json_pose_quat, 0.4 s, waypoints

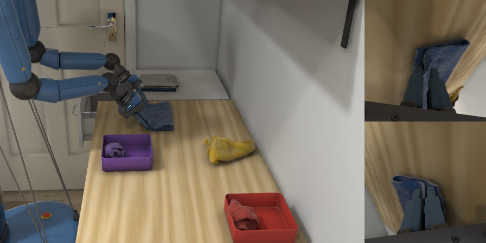R 542 -11 814, 65 2 -76, -76 -2 -65, 9. L 538 190 813, 61 -33 -72, 77 1 64, 12. Base. Camera 453 -1630 1590, 13 89 -43, 99 -12 3
{"right": {"position": [0.542, -0.011, 0.814], "rotation": [0.247, -0.672, 0.655, -0.240], "gripper": 0.009}, "left": {"position": [0.538, 0.190, 0.813], "rotation": [0.352, 0.691, 0.619, 0.125], "gripper": 0.012}, "base": [0.000, 0.000, 0.000]}

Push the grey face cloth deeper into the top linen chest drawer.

{"right": {"position": [0.544, -0.011, 0.816], "gripper": 0.018}, "left": {"position": [0.540, 0.190, 0.814], "rotation": [0.351, 0.691, 0.619, 0.124], "gripper": 0.018}, "base": [0.000, 0.000, 0.001]}
